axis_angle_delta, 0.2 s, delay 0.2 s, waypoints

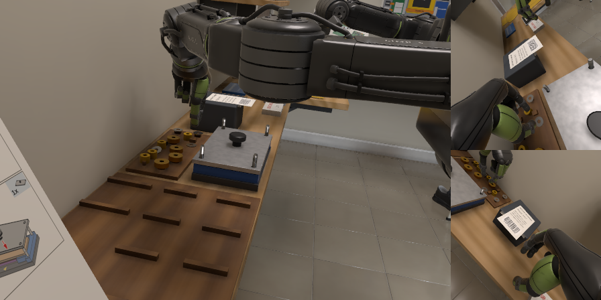R 384 -367 113, 0 0 -100, 97 26 0, 43, tips 15 18 125, 24 75 126, 6 76 125, -10 40 66, -22 39 60. L 536 -108 70, 0 0 -100, -10 100 1, 8, tips 15 -29 124, 16 -62 124, 6 -43 72, -10 -40 65, -22 -39 58. Base. Camera 330 717 327, 15 -92 -35, -98 -20 10

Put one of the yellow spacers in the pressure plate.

right rotation: -0.59 -0.05 -0.80 0.6; gripper: 4.3; thumb: 0.0 -0.1 0.0; index: 0.0 0.1 0.0; middle: 0.0 0.0 0.0; little: 0.0 0.0 0.0
left position: 2.5 -3.2 -1.4; rotation: -0.04 -0.07 -1.00 5.0; gripper: 1.4; thumb: 0.0 0.2 0.1; index: 0.0 -0.6 0.1; middle: 0.0 0.0 0.3; ring: 0.0 0.0 0.2; little: 0.0 0.0 0.2
base: 0.1 0.0 0.0
